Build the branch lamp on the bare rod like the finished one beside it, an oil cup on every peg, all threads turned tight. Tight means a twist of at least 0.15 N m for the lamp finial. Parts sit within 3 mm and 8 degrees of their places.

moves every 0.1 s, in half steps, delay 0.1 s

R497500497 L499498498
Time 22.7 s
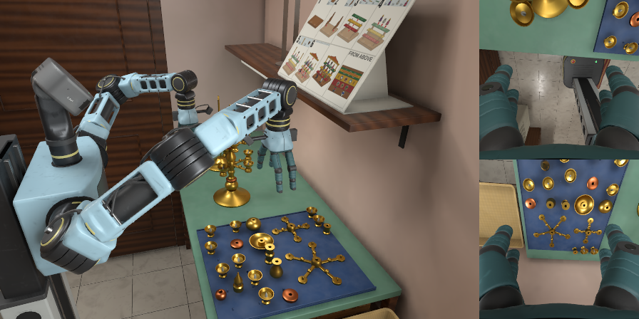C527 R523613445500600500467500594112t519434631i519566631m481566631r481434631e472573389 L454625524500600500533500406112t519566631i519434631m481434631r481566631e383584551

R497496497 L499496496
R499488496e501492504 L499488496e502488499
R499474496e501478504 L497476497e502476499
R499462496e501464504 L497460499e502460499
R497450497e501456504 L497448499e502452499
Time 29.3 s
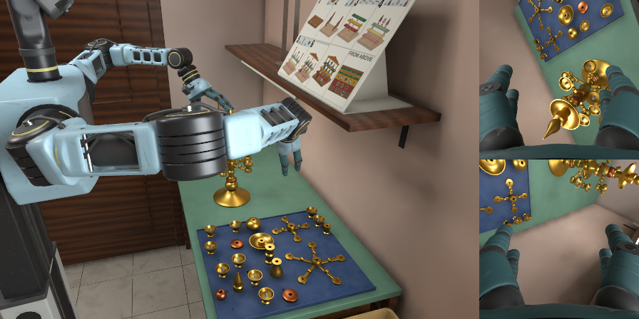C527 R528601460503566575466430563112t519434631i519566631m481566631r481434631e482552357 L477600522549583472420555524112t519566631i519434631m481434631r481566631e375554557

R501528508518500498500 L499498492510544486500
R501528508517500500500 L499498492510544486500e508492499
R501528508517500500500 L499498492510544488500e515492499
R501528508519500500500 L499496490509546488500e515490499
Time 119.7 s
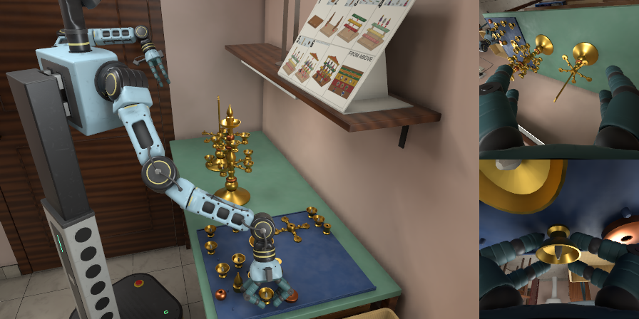C527 R517695407506591460599500516027t519476609i519518609m481518609r481482609e446614446 L411593630541581457492550586112t519566631i519434631m481434631r481566631e315551632

Ri500495500m500495500r500505500
Ri500495500m500495500r500505500
Ri500499500m500499500r500501500
Rt500503499i500497498m500498498r500502498
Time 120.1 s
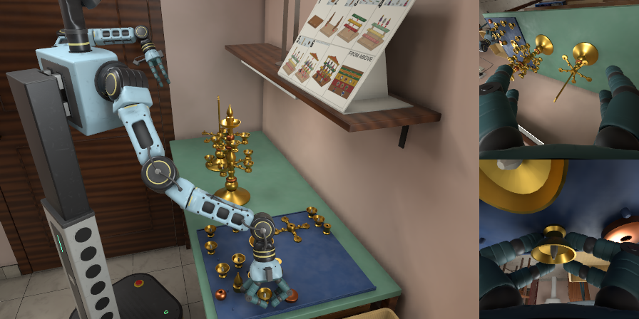C527 R517695407507591460599500516021t519476609i519513609m481512609r481488609e446614446 L411593630541581457492550586112t519566631i519434631m481434631r481566631e315551632

R497496499m500498498r500502498
R497476499
R498452501t500503499i500498499m500498499r500502499
R500420511497498499500m500499500
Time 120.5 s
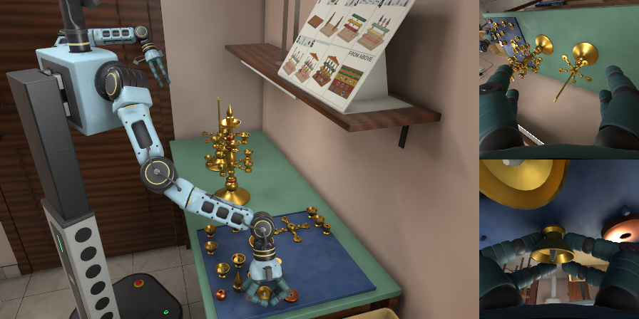C527 R517693407507591460599500516018t519477609i519512608m481511607r481489608e445614446 L411593630541581457492550586112t519566631i519434631m481434631r481566631e315551632

R501400525497496499500i500497499m500499500
R500392553493492498500t500502499i500497498m500498499r500502499
R500398578490488497500t500503499i500496498
R497418603487484498500m500498499r500503499
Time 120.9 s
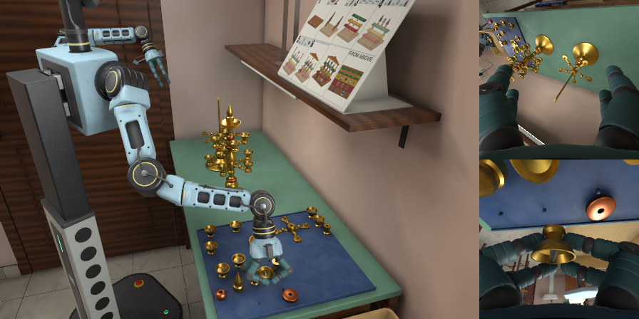C527 R518677413509590458598499520017t519478609i519511608m481509607r481491607e439613441 L411593630541581457492550586112t519566631i519434631m481434631r481566631e315551632

R494438619486480497500t500504498i500495497m500498499
R487462630486476497500m500497499r500503499
R479480637486474497500m500498499e487512507
R468494637488470496500t500505498i500494497m500497499r500503499
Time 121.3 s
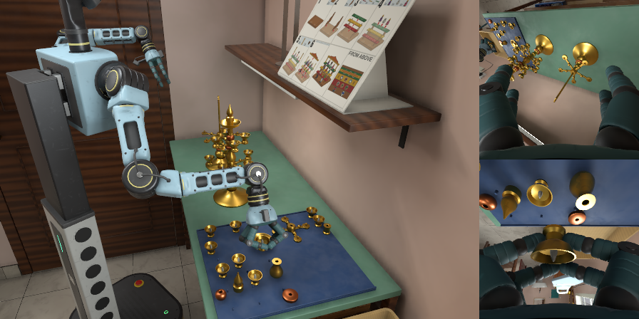C527 R517666433516586452595499531016t519479608i519511608m481507606r481493606e434614441 L411593630541581457492550586112t519566631i519434631m481434631r481566631e315551632

R459504634488468496500r500502499
R444512628490466495500
R433518622492464496500
R422524615497462497500
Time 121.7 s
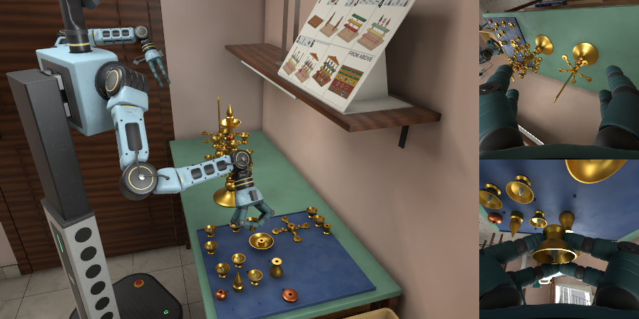C527 R510667455528581449588500548015t519480609i519511608m481507606r481494606e431616442 L411593630541581457492550586112t519566631i519434631m481434631r481566631e315551632

R416528609497460499500
R410530604499460498500
R407532601500458500500
R404534600502456499500
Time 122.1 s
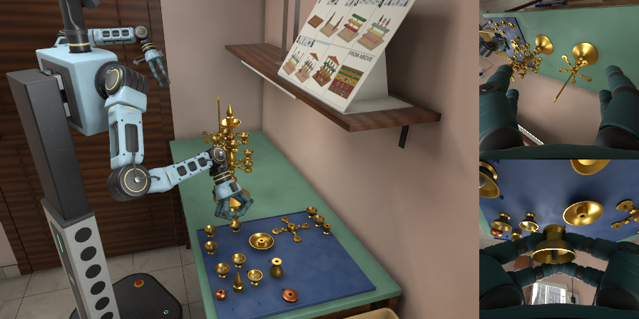C527 R497671474540580455574500567015t519480609i519511608m481507606r481494606e425617442 L411593630541581457492550586112t519566631i519434631m481434631r481566631e315551632

R403534598503456501500e480498499
R407534601503454503500i500493496
R412532604501454504500
R418530608501452504500
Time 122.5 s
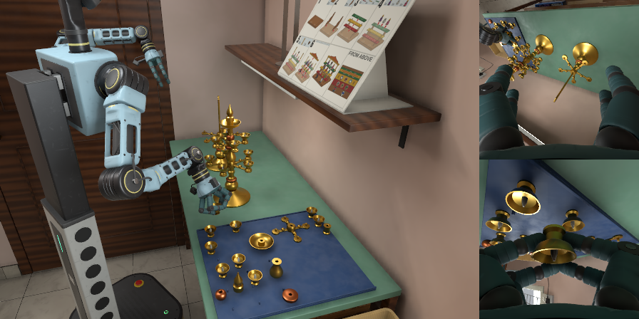C527 R481677491550580467555500584015t519479609i519511608m481507606r481494606e420617442 L411593631541581457492550586112t519566631i519434631m481434631r481566631e315551632

R425526612502452506500
R434524617504450505500
R442520623504450505500
R450518626502450506500
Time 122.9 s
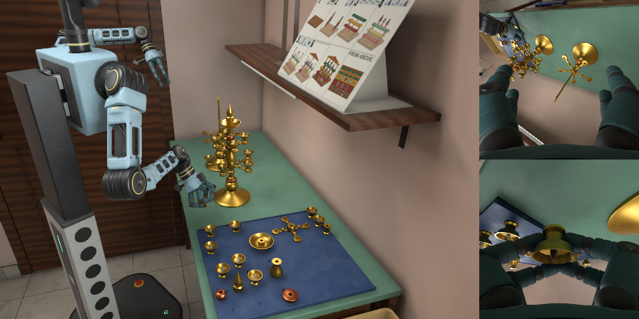C527 R469681511555581483529500596015t519479609i519511608m481507606r481494606e420621447 L411593631541581457492550586112t519566631i519434631m481434631r481566631e315551632

R455514629502450506500
R460510631503450508500
R465506634503452508500
R469502634501452508500
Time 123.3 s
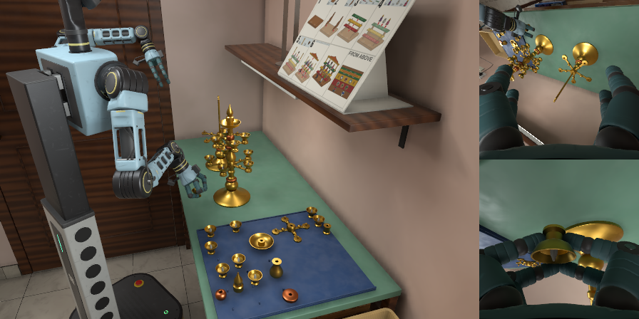C527 R463683531556583497505501600015t519479609i519511608m481507606r481494606e422626457 L411593631541581457492550586112t519566631i519434631m481434631r481566631e315551632

R474496635500452506500
R478488633499452504500
R480478633499454504500
R483460629501458504500
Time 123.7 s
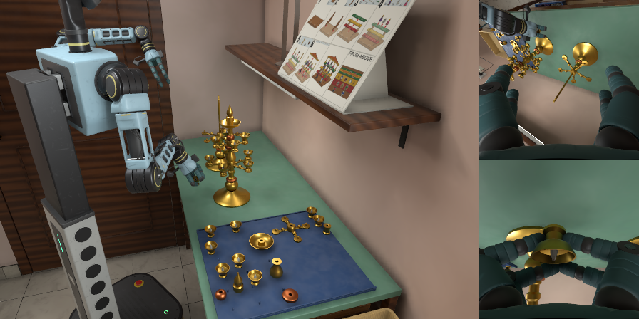C527 R458683557551585512475501597015t519479609i519511608m481507606r481494606e425631472 L411593631541581457492550586112t519566631i519434631m481434631r481566631e315551632

R489442623501462504500
R499422611499464504500
R510408600498464507500
R523402594496462508500t500503499i500494496m500499499
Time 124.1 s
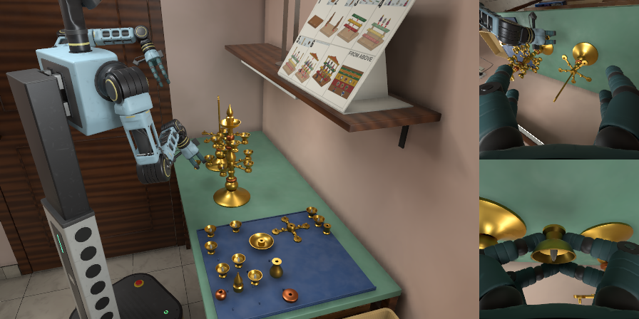C527 R456675575546586521457501590015t519479609i519511608m481507606r481494606e429631487 L411593631541581457492550586112t519566631i519434631m481434631r481566631e315551632

R531402593495460510500i500495497m500499500r500501500
R532408597495458510500i500494496m500499499
R529418600493460511500t500504498m500498499r500502499
R520444597494466508500i500493495
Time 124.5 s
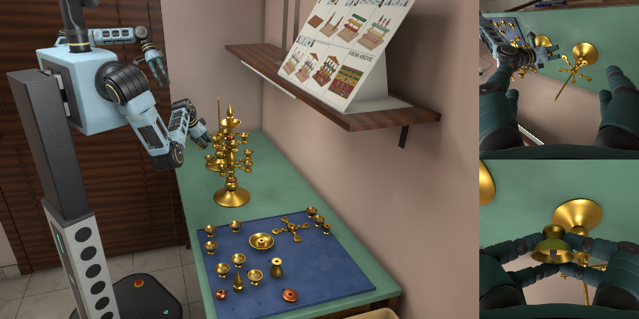C527 R461657594534589529435501576015t519479609i519511608m481507607r481493607e437627502 L411593631541581457492550586112t519566631i519434631m481434631r481566631e315551632

R510468588496474506500
R501494563499484503500
R498510537i500494496
R498514513500496500500
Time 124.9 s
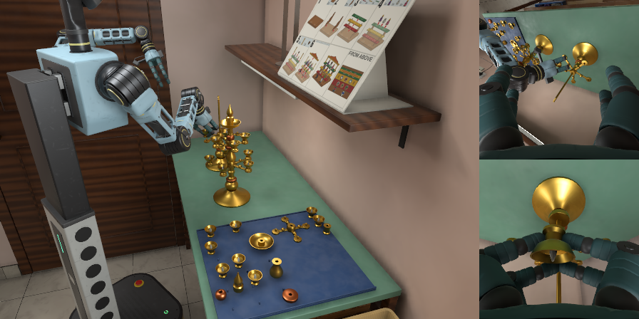C527 R463652609527591530424500565015t519479609i519510608m481507607r481494607e442620517 L411593631541581457492550586112t519566631i519434631m481434631r481566631e315551632

hold
Rt500503499i500496498m500499500r500500499
Rt500502499i500497498m500501500r500499500
hold
